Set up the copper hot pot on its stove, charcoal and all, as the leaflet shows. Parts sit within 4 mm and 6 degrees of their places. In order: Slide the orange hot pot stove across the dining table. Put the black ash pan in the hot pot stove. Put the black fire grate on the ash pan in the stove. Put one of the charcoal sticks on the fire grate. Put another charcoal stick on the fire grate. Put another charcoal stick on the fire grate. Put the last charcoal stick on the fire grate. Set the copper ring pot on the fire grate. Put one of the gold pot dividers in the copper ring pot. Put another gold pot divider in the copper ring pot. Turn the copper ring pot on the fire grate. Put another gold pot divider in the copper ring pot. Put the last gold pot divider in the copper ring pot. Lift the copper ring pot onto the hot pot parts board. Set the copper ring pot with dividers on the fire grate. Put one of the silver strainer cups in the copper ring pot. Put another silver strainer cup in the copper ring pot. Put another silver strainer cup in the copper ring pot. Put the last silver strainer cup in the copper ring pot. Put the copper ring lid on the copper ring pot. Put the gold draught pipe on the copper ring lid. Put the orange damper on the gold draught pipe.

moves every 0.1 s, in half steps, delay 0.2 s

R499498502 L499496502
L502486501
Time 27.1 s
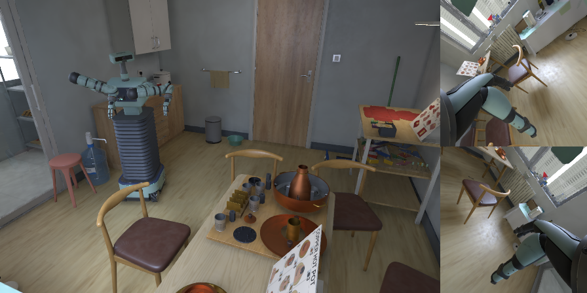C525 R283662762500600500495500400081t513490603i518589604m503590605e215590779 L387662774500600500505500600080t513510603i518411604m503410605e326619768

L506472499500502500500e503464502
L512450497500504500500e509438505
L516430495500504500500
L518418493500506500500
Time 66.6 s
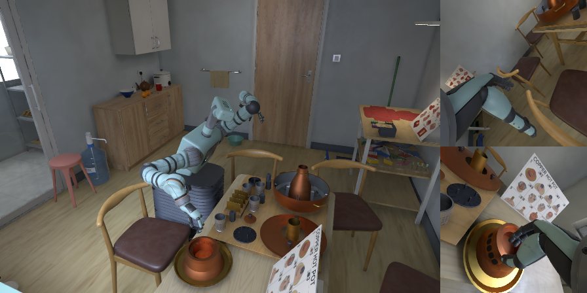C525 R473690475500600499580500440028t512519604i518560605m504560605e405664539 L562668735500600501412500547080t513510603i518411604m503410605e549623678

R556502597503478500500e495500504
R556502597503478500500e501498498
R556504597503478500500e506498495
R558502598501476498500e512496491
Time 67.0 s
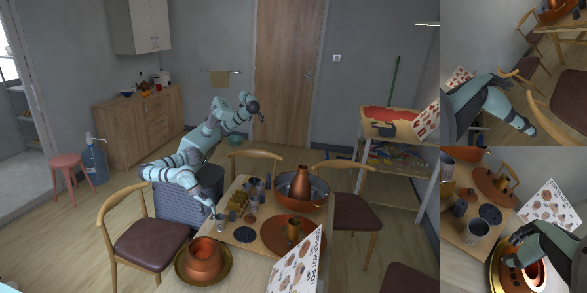C525 R486691496499600499588500453028t512519604i518560605m504560605e403664541 L562668735500600501412500547080t513510603i518411604m503410605e549623678

R557502600501476498500e517492488
R557502600503478500500e525488481
R556502597503478500500e533486477
R556502597503478500500e541484473
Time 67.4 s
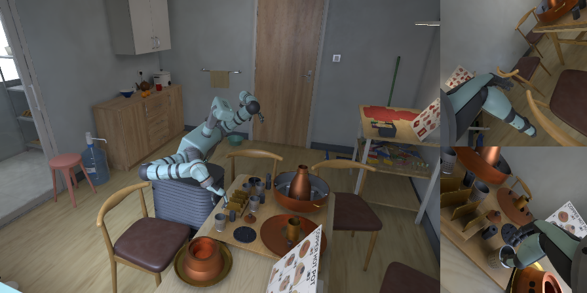C525 R497692514500600499594500467028t512519604i518560605m504560605e406663539 L562668735500600501412500547080t513510603i518411604m503410605e549623678

R558504598503478500500e548482471
R558502598501476498500e556478470
R555502599501476498500
R557502600501478498500
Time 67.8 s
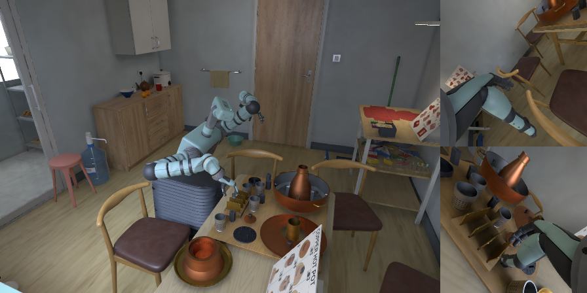C525 R511693537499600499599501485028t512519604i518560605m504560605e415659533 L562668735500600501412500547080t513510603i518411604m503410605e549623678

R557502600501478498500
R556502597503478500500
R556504597503478500500
R557506600501476498500e607468489
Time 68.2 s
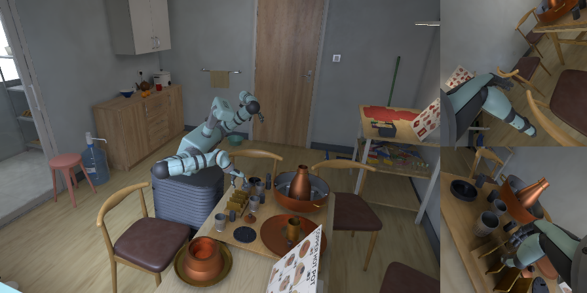C525 R522694556499600499600501500028t512519604i518560605m504560605e433653527 L562668735500600501412500547080t513510603i518411604m503410605e549623678

R557504600502476497500
R556504597501478498500
R556506597501478498500
R553510594501478498500
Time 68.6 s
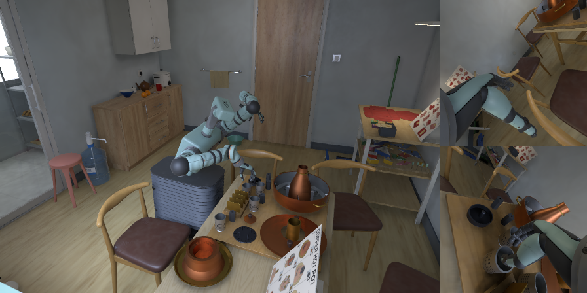C525 R535696577499600499599501517028t512519604i518560605m504560605e457647527 L562668735500600501412500547080t513510603i518411604m503410605e549623678

R546516584501480498500
R535522565502484497500
R521526539
R509522517501498498500
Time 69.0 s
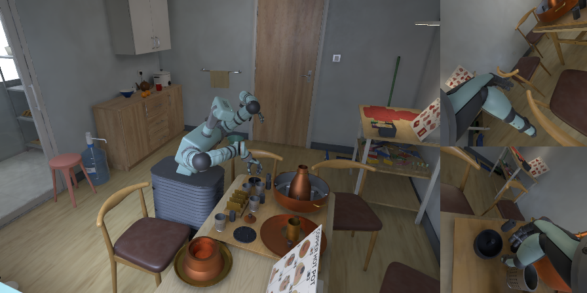C525 R547700597499600499595501532028t512519604i518560605m504560605e478645532 L563668735500600501412500547080t513510603i518411604m503410605e549623678

R502510507
L497496500
hold
R497498500
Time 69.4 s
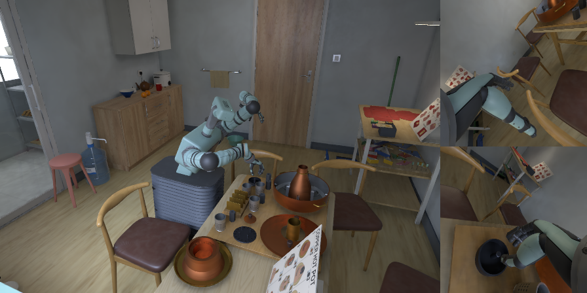C525 R548703599500600500594500533028t512519604i518560605m504560605e481647533 L562668735500600501412500547080t513510603i518411604m503410605e549623678

R497494500 L497494500
R496480502e499494502 L496482502498500499500e498492499
R496462502500500497500e496482502 L493466502e496478499
R496448502e492472504 L492452504e494468498
R493442502e492468507 L493444502e491464495
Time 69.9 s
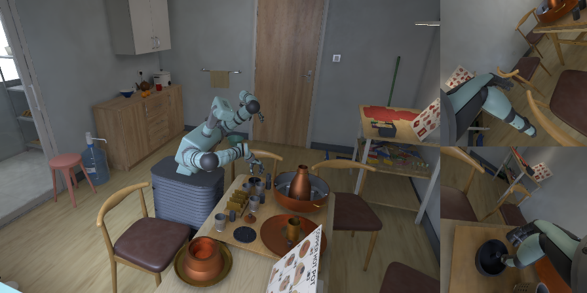C525 R548699599501600500594499533028t512519604i518560605m504560605e480644533 L562664735501600500412501547080t513510603i518411604m503410605e547619678

R496444502e493464509 L497442500e491466495
R500452500e493464509 L500452500501500498500e494470495
R500458500e493466509 L500458500e495472496
R500456500e493464509 L500456500e494472498
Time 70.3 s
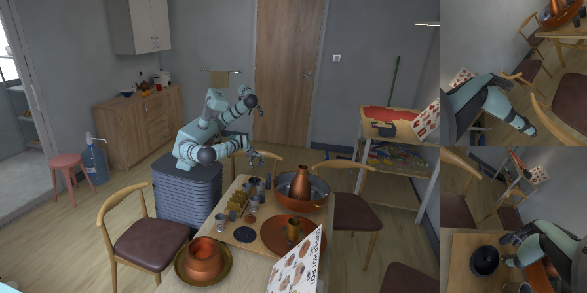C525 R547687599501600500594499533028t512519604i518560605m504560605e478636535 L561652735501600500412501547080t513510603i518411604m503410605e544610678

R500456500e493464509 L498454499e494474498
R499458502e494466511 L497456500e495476496
R498458499e495468509 L500458500e494476498
R500464500e495474509 L501464498e495480496
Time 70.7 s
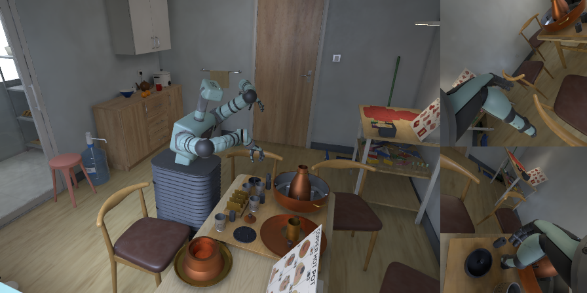C525 R548679599501600500594499533028t512519604i518560605m504560605e475627537 L561644735501600500412501547080t513510603i518411604m503410605e542603678

R500470500e497478508 L501468498499500502500e498484496
R500476500500500500500e497484508 L503474500e500488497
R500490500500500503500e502500504 L503488500502500501500
R500498500
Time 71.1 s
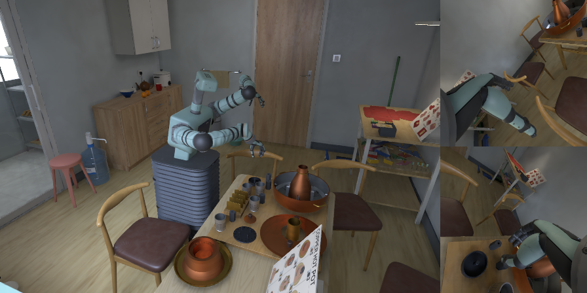C525 R548672599501600500594499533028t512519604i518560605m504560605e474622539 L562636735500600500412500547080t513510603i518411604m503410605e541598678

L500500500
hold
hold
R493516502
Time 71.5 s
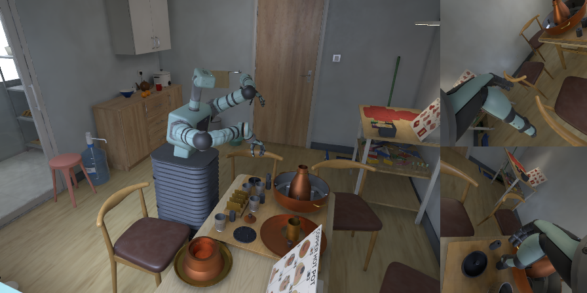C525 R549672599499600500594501533028t512519604i518560605m504560605e474622539 L563636735500600501412499547080t513510603i518411604m503410605e541598678

R490542503
R490570503
R492590501
R493596502
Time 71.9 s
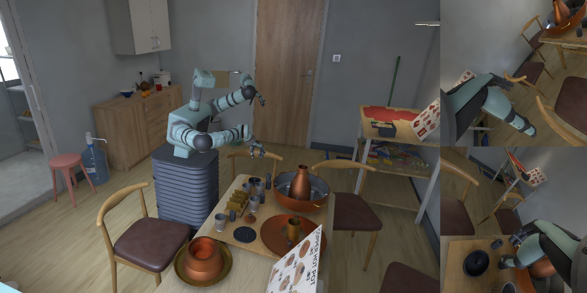C525 R548679599500600500594500533028t512519604i518560605m504560605e475628538 L562636735500600500412500547080t513510603i518411604m503410605e541598678

R496592502
R496572502
R497548500
R497522500
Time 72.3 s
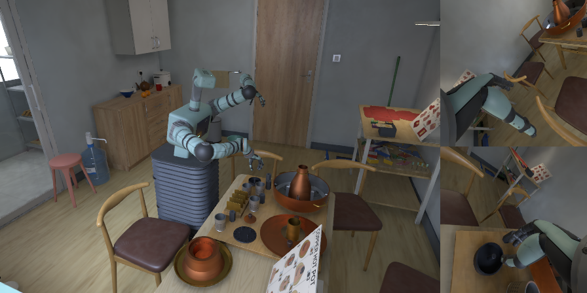C525 R547700599499600500594501533028t512519604i518560605m504560605e476640538 L563636735500600501412500547080t513510603i518411604m503410605e541598678

hold
R499496502 L497496500
hold
hold
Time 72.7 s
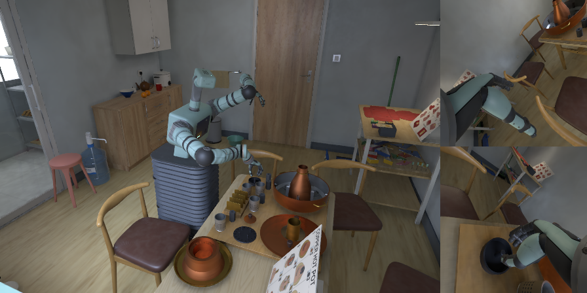C525 R547705599499600500594500533028t512519604i518560605m504560605e476643539 L563636735500600501412500547080t513510603i518411604m503410605e541598678

hold
R498496499
R497496498
hold
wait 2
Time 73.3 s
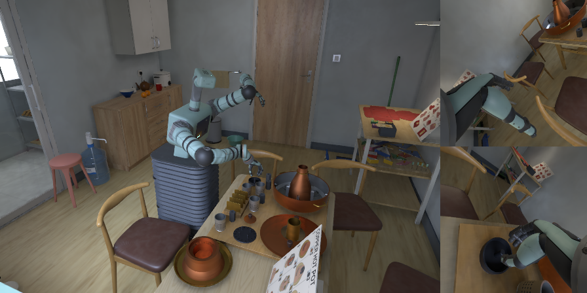C525 R547705599500600500594500533028t512519604i518560605m504560605e476643538 L563636735500600501412500547080t513510603i518411604m503410605e541598678

R498514499500498500500
R498530499
R497534500
R497528500500500497500
R497514500
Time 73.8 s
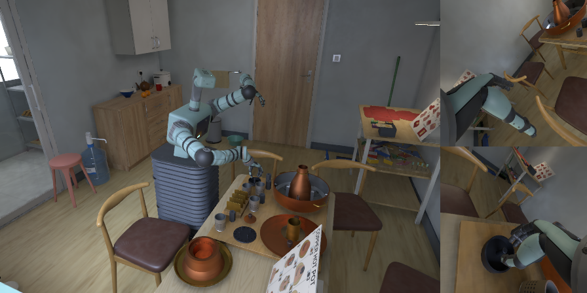C525 R547709599499600500594501534028t512519604i518560605m504560605e476646539 L563636735500600501412500547080t513510603i518411604m503410605e541598678

hold
R499498502
hold
Rt500503500i500497500m500497500
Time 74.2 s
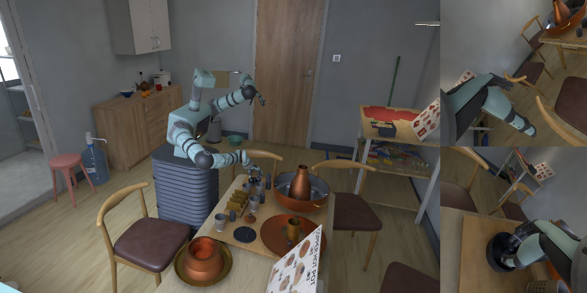C525 R547713599500600500594500534028t512519604i518560605m504560605e475648539 L563636735500600501412500547080t513510603i518411604m503410605e541598678

Rt500505500i500495500m500495500
Ri500495500m500495500
Rt500504500i500494500m500494500
Rt500504500i500494500m500494500
Ri500494500m500494500
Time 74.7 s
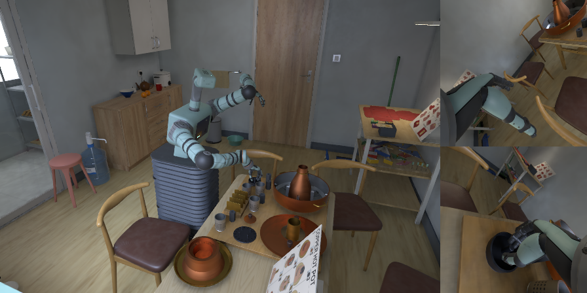C525 R547713599500600500594500534018t513524604i518554606m504554606e475648539 L563636735500600501412500547080t513510603i518411604m503410605e541598678

Rt500504500i500494500m500494500
Rt500504500i500494500m500494500
Rt500504500i500499499m500494499
Rt500501500i500497499m500499500
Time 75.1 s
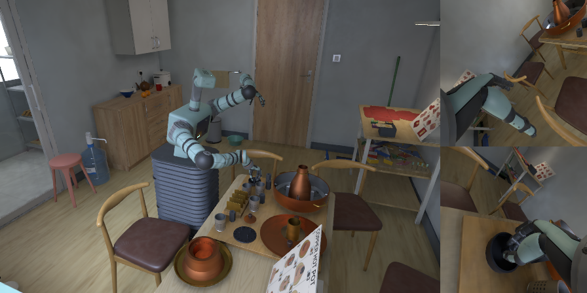C525 R547713599500600500594500534007t513528605i518548606m504546606e475648539 L563636735500600501412500547080t513510603i518411604m503410605e541598678

Rt501505498i500495498m500499499
Rt500504498m500500499
Rt500505499i499494499m500498499
hold
hold
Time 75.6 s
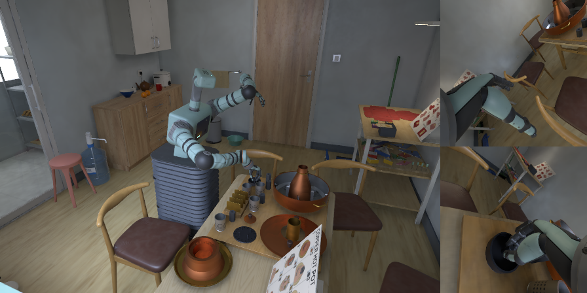C525 R547713599500600500594500534006t512528604i518547606m503545605e475648539 L563636735500600501412500547080t513510603i518411604m503410605e541598678

hold
Rt501506498
hold
Ri500495498
R497498500
hold
R497498500t501507498
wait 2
R497476500
R495454496
R489436481500504500500
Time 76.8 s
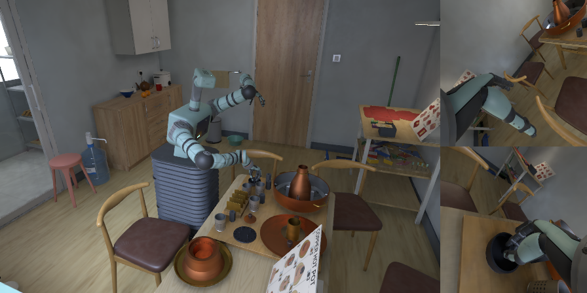C525 R546711599500600500594500534005t512528604i518547606m503545605e475647539 L563636735500600501412500547080t513510603i518411604m503410605e541598678

R480426464500508500500i499494498
R470430444500514500500
R462440425502518501500
R456460413500522503500
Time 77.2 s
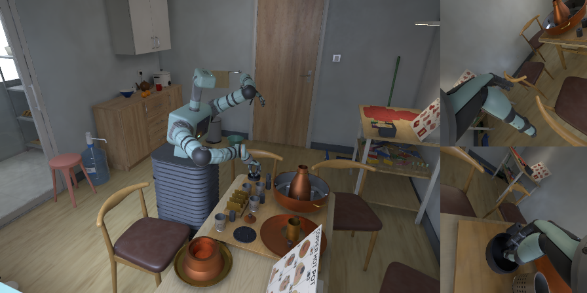C525 R543697591501600500596499528005t512528604i518547606m503545605e468637534 L563636735500600500412500547080t513510603i518411604m503410605e541598678

R454476406499524502500
R452486402500524500500e420466486
R452490402500522500500
R451490404499522502500
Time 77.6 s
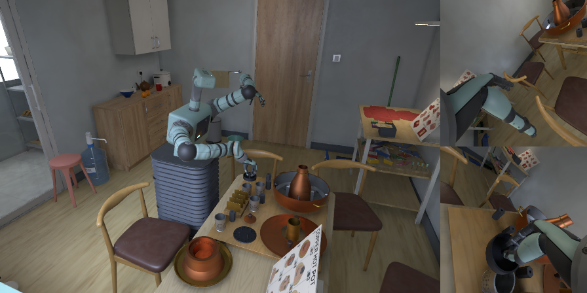C525 R534691573500600500599500514005t512528604i518547606m503545605e449629529 L563636735500600501412500547080t513510603i518411604m503410605e541598678

R451492404499524502500
R454492403499524502500
R454492403499524502500
R452492405500524500500
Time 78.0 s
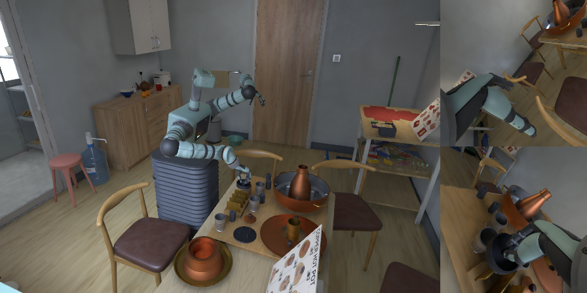C525 R524690552500600500600500496005t512528604i518547606m503545605e432623529 L562636735500600501412500547080t513510603i518411604m503410605e541598678

R452492405500524500500
R452492405499524502500
R452492405499524502500
R452492405497524500500
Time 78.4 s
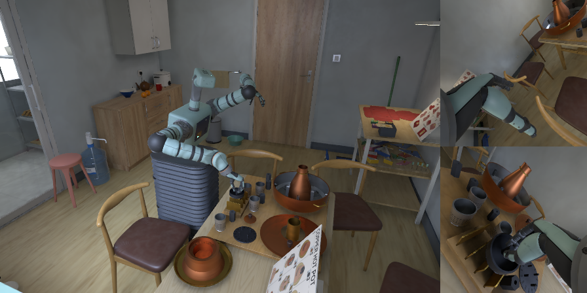C525 R512689527500600501597500476005t512528604i518547606m503545605e421618531 L562636735500600501412500547080t513510603i518411604m503410605e541598678

R452492405498524499500
R452492405500524500500
R452490405499524502500
R452490405499524502500
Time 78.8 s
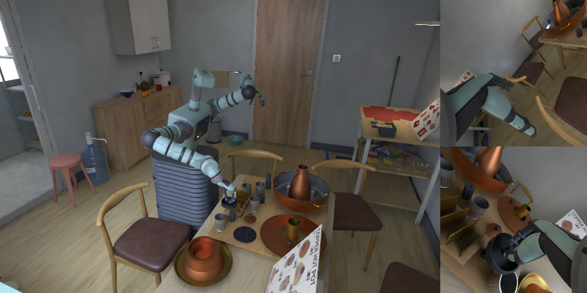C525 R502688505500600501591500458005t512528604i518547606m503545605e415616534 L562636735500600501412500547080t513510603i518411604m503410605e541598678

R452490405497524500500
R452490405497524500500
R452492405500524500500
R452492405498522499500
